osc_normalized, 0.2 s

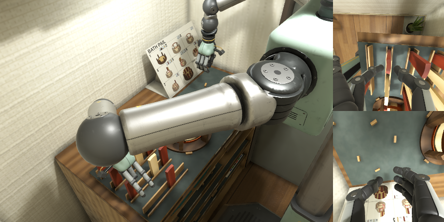R 563 -260 199, 0 0 -100, 3 100 0, 24, tips 0 -22 145, 23 20 146, 0 20 146, -23 20 146. L 420 421 141, -11 0 -99, 99 4 -11, 21, tips 0 21 145, 23 -102 129, 0 -18 147, -23 -103 129. Base. Camera -62 683 951, 51 -52 -68, -74 -67 -5

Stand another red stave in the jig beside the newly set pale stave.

[0.000, 0.000, 0.000, 0.000, 0.000, 0.000, 0.62, 0.000, 0.000, 0.000, 0.000, 0.000, 0.000, 0.000, 0.000, 0.000, 0.000, 0.000, 0.000, -0.008, 0.004, -0.072, -0.002, 0.005, -0.002, 0.80, 0.000, -0.013, 0.000, 0.000, 0.000, 0.000, 0.000, 0.014, 0.000, 0.000, 0.000, 0.000, 0.000, 0.000, 0.000]
